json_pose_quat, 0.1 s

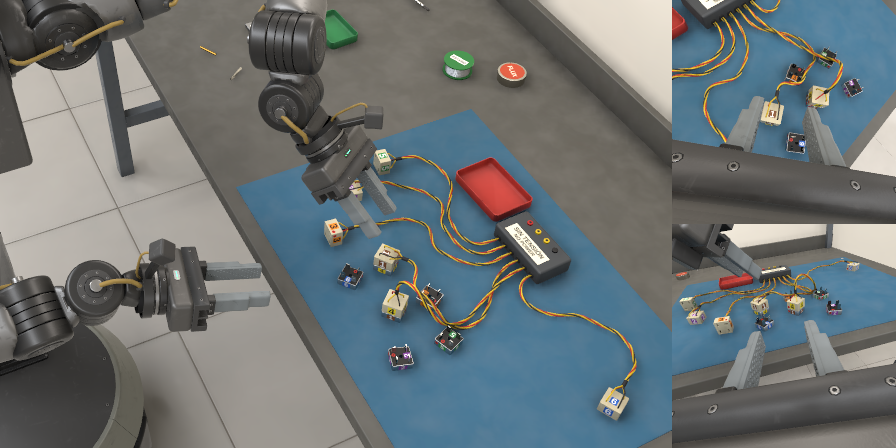R 453 379 86, 22 96 -19, 97 -20 13, 43. L 429 576 101, 58 37 -73, 59 -80 6, 43. Camera 1160 91 1061, -58 33 -75, 46 89 4
{"right": {"position": [0.453, 0.379, 0.086], "rotation": [0.363, -0.571, -0.518, -0.523], "gripper": 0.043}, "left": {"position": [0.429, 0.576, 0.101], "rotation": [0.088, -0.879, -0.303, -0.358], "gripper": 0.043}}

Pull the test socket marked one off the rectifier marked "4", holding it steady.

{"left": {"position": [0.420, 0.572, 0.085], "rotation": [0.122, -0.856, -0.282, -0.417]}}
